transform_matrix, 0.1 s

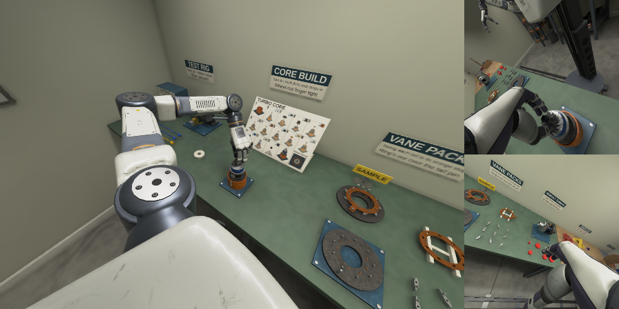R 343 -523 1266, 0 0 -100, 100 0 0, 96, tips 15 -12 123, 21 106 124, 4 106 125, -13 107 122, -28 104 102. L 374 455 1041, -1 -1 -100, 16 99 -1, 23, tips 15 -28 124, 24 -66 125, 7 -66 125, -10 -40 66, -22 -39 59. Base. Head 57 43. Camera 95 69 1511, 40 61 -69, 84 -54 0
right matrix: 0.000 1.000 0.000 0.343 1.000 0.000 0.000 -0.523 0.000 0.000 -1.000 1.266; gripper: 0.096; thumb: 0.015 -0.012 0.123; index: 0.021 0.106 0.124; middle: 0.004 0.106 0.125; ring: -0.013 0.107 0.122; little: -0.028 0.104 0.102
left matrix: -0.987 0.158 -0.011 0.374 0.158 0.987 -0.005 0.455 0.010 -0.007 -1.000 1.041; gripper: 0.023; thumb: 0.015 -0.028 0.124; index: 0.024 -0.066 0.125; middle: 0.007 -0.066 0.125; ring: -0.010 -0.040 0.066; little: -0.022 -0.039 0.059
base: 0.000 0.000 0.000
head: 0.995 0.756

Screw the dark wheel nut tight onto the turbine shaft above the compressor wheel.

left matrix: -0.946 -0.324 0.003 0.374 -0.324 0.946 -0.005 0.456 -0.002 -0.006 -1.000 1.042; thumb: 0.015 -0.027 0.125; ring: -0.010 -0.040 0.065; little: -0.021 -0.039 0.059
head: 0.993 0.756
